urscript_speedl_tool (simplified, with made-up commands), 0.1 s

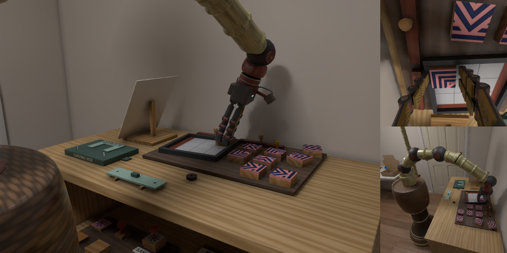R 118 269 974, -31 93 17, -48 0 -88, 60. Base. Camera 319, 0 24 97, 100 1 0

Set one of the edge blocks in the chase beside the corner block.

speedl(in_tool([-0.010, 0.028, -0.103, 0.02, 0.01, 0.09]), a=5)
rq_move(139)
set_base([0.000, 0.000, 0.00])
